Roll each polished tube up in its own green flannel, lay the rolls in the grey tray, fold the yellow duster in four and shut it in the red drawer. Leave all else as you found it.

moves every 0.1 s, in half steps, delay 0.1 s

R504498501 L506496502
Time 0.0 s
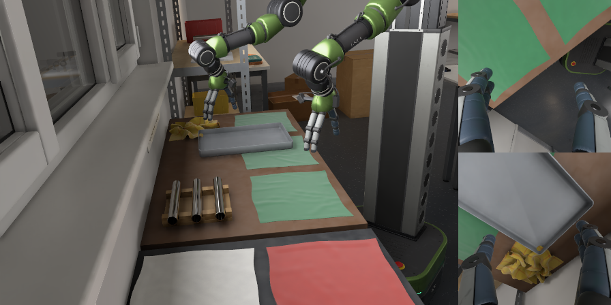C523 R488609608500600500431500428126t500425646i512574647m488574647e552527628 L562609520501600500569500572126t500575645i512426647m488426647e618510541

B501502497
B505509489
B510518477
B515527465
B520535455
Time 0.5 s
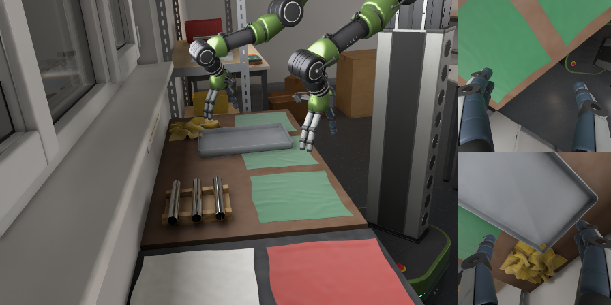C523 R490609612500600500427500432126t500425646i512574647m488574647e555527627 L558609520501600499573500568126t500575645i512426647m488426647e614509536

B525542445
B529548437
R502498500 B532552430
B535556425
B537558422
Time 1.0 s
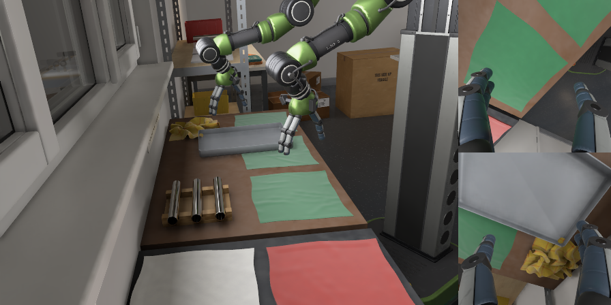C523 R497609621500600500413500451126t500425646i512574647m488574647e564527621 L542609516501600499587500549126t500575645i512426647m488426647e600509519

B538559420
R502498498 B537559420
B536558422
B534555427
B531550432
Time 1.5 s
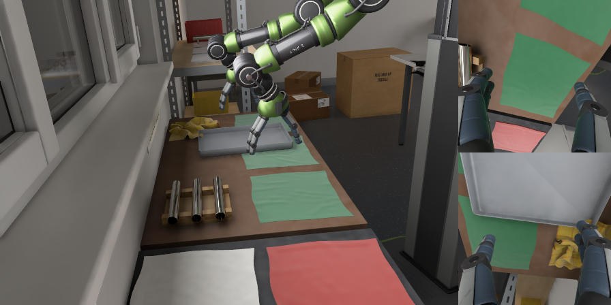C523 R509609631500600500402500478126t500425646i512574647m488574647e573527613 L522609517500600499597500522126t500575645i512426647m488426647e579509504

B527545439
B523539448
B519532458
B514524468
B509516480
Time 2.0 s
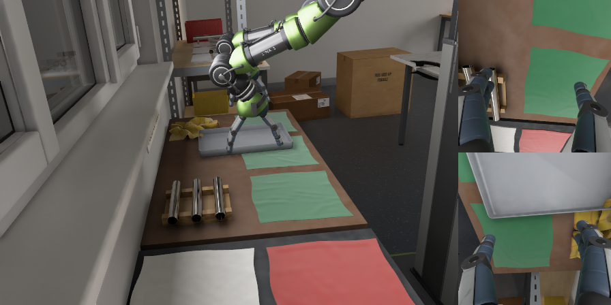C523 R518609636500600500400500496126t500425646i512574647m488574647e577527606 L509609522500600499600500504126t500575645i512426647m488426647e564510498

B503507492
hold
hold
hold
hold
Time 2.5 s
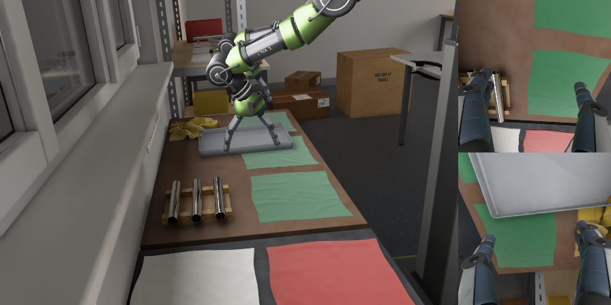C523 R519609637500600500400500497126t500425646i512574647m488574647e578527605 L509609522500600499600500503126t500575645i512426647m488426647e563510498

hold
hold
hold
hold
hold
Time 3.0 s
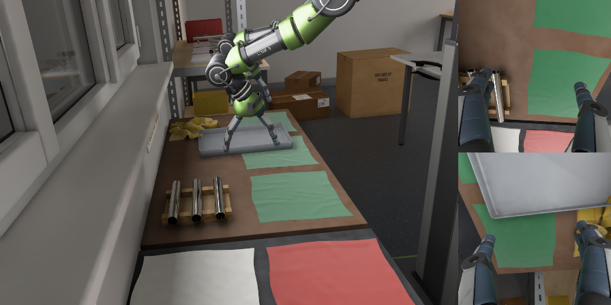C523 R518609636500600500400500497126t500425646i512574647m488574647e577527605 L509609522500600499600500503126t500575645i512426647m488426647e563509498

hold
hold
hold
E502500
E519496
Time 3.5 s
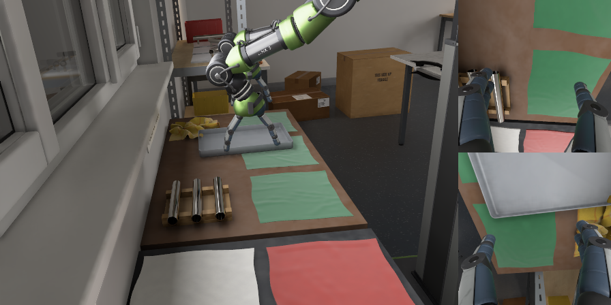C523 R518609636500600500400500497126t500425646i512574647m488574647e577527605 L509609522500600499600500503126t500575645i512426647m488426647e563509498

E548490
E579484
E597481
E594482
E570486
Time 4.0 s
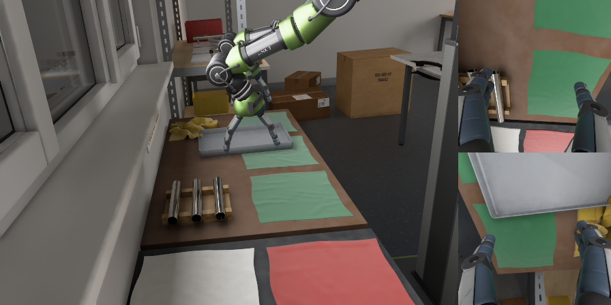C523 R518609636500600500400500497126t500425646i512574647m488574647e578527605 L509609522500600499600500503126t500575645i512426647m488426647e563509498

hold
hold
hold
hold
hold
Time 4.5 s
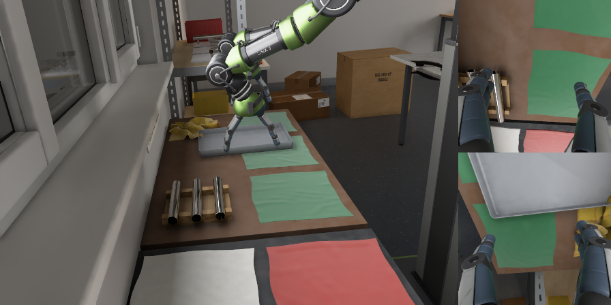C523 R518609636500600500400500497126t500425646i512574647m488574647e578527605 L509609522500600499600500503126t500575645i512426647m488426647e563509498

hold
Rt500501500i500499500m500499500 Lt500499500i500501500m500501500
R504498494500500504500t500509500i500491500m500491500 L508496494500498502500t500491500i500509500m500509500
R504496488500498510500t500512500i500488500m500488500 L512494492502494504500t500488500i500512500m500512500
R507494478499496518500t500511500i500489500m500489500 L518490487502490508500t500489500i500511500m500511500
R507490468501492526500t500510499i500490499m500490499 L525486479504484514500t500489500i500511500m500511500
R509488456501488532500t500511500i500489500m500489500 L531484473503480518500t500489500i500511500m500511500
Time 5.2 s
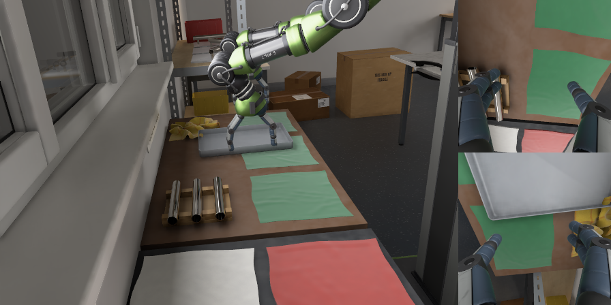C523 R518609634493600500400493495104t500439646i512560647m488560647e584531603 L510608521497600500600503507105t500562646i512440647m488440647e572520494

R510484446503482534500t500511500i500489500m500489500 L537482469505476520500t500489500i500511500m500511500
R510482440505474530500t500512500i500488500m500488500 L537482467505472522500t500489500i500511500m500511500
R508480434507468526500t500511500i500489500m500489500 L537480467505472522500t500489500i500511500m500511500
R506478430509462520500t500511500i500489500m500489500 L537480467505470524500t500489500i500511500m500511500
R506478428512458516500t500511500i500488500m500488500 L537480467505470524500t500489500i500511500m500511500
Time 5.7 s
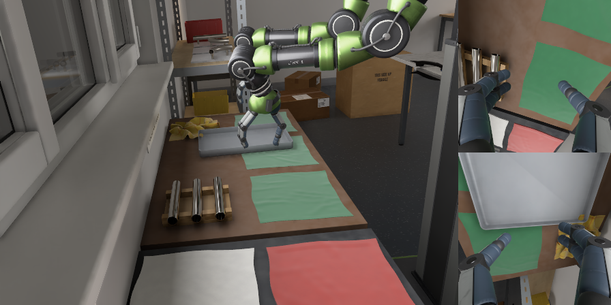C523 R519606623474597500406474478070t500456646i512543647m488543647e600540594 L516605515482598501595517525071t500545646i512457647m488457647e592535486

R506476428514454512500t500507500i500494500m500494500 L537482467505470522500t500489500i500512500m500512500
R508476428514454510500t500508499i500494499m500494499 L537482467505472522500t500499500i500501500m500501500
R506474428514452508500t500503500i500497500m500497500 L535480469505470518500t500491498i500507499m500507499
R506474428514452506500t500507499i500494499m500494499 L535480467506470516500t500496500i500504500m500504500
R504474428514452504500t500518496i500485498m500485498 L531478467508468510500t500491498i500507499m500507499
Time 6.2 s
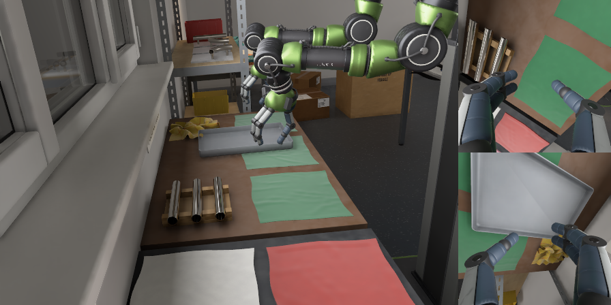C523 R520601609467595499419472448051t500466645i512534646m488534646e609543588 L523601509469595500585528544049t500533645i512467646m488467646e609542480

R504474428514452500500t500504500i500497500m500497500 L531480467510466506500t500481495i500516497m500516497
R504472430514452498500t500496501i500502501m500502501 L529480467510464502500t500496500i500503500m500503500
R504472430514452498500 L531480467510464500500t500504502i500498501m500498501
R504472430514454498500 L531478467510464498500t500510503
R504472430514454498500 L531478467512466498500
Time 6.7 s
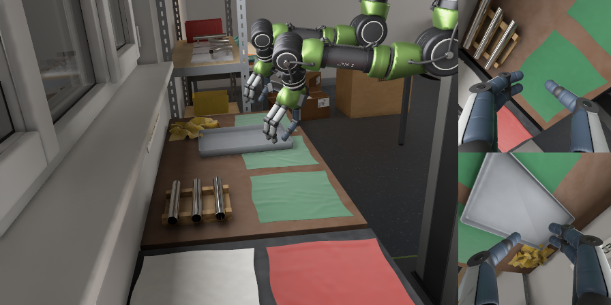C523 R520596595468595498440478423047t500467645i512531647m488531647e614544584 L528597502467594498572526564040t500529645i512472647m488472647e619544477

R504472432514452498500 L529478467512466498500
R504472432514452496500 L529480467512464498500
R504472432514452496500 L529478467512464498500
R504472430516452496500 L529478467512464498500
R504472430516452498500 L529478467512464498500
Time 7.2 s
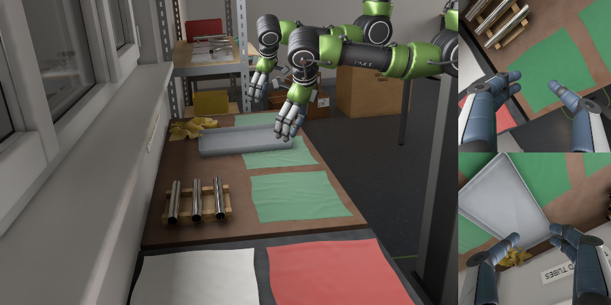C523 R520591582471596498467488406048t500467646i512532647m488532647e616544582 L534593496469595498555520581043t500531646i512470647m488470647e627545475

R504472430516452498500 L531478467512464496500
R504472430514452498500 L531480467510464496500
R504472432514452496500 L529478469512466498500
R500472430514452496500 L529480467510466498500
R494474428512452496500 L529478469512466498500
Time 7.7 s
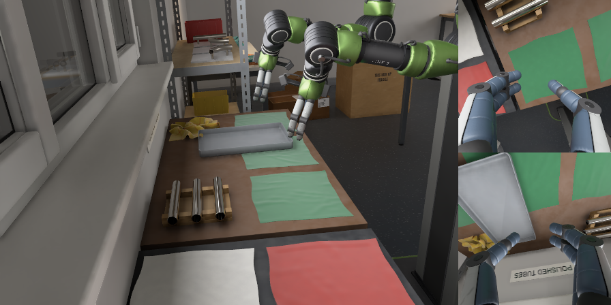C523 R521586569473596499499498400048t500467646i512532647m488532647e616544580 L539589490471596499534512593043t500531646i512470647m488470647e635545474

R486474426510452496500 L529478467510464498500
R480474423508452496500 L529478469510464496500
R472474423508452494500 L529478471508464496500
R468474421508452494500 L527476471508464494500
R464476419506450494500 L527474473506464494500
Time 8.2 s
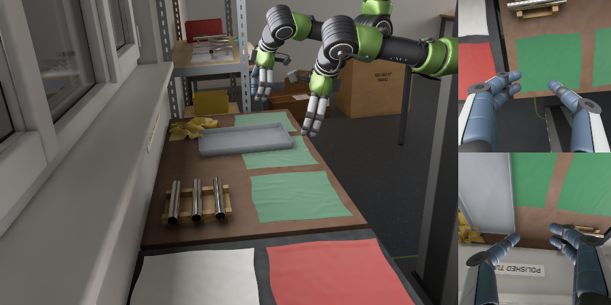C523 R517581554477597497531504405048t500467646i512532647m488532647e611543576 L544585484473596498511505599043t500531646i512470647m488470647e642545475

R464476419506450494500 L525472475506464492500
R464476419506450494500 L525474475506464492500
R464474419506450494500 L525472477506464490500
R464474417506450494500 L525472477504464490500
R464474419506452494500 L525472477504464490500
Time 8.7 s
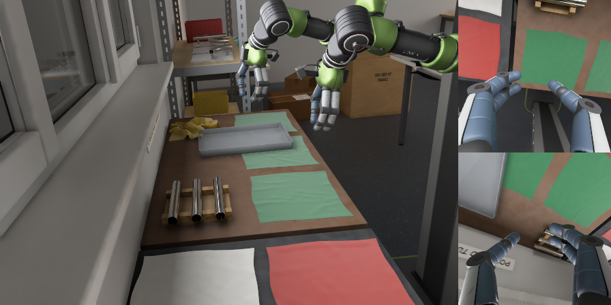C523 R509577538483598495561506421048t500467646i512532647m488532647e603540569 L549580478480598497487501599043t500531646i512470647m488470647e646544477

R464474419506452494500 L525474475504464490500
R462474419504452494500 L525474475506464490500
R462474419504450494500 L525472475506464490500
R464474417504450494500 L525472477504466490500
R464474419506450494500 L525472477504464490500
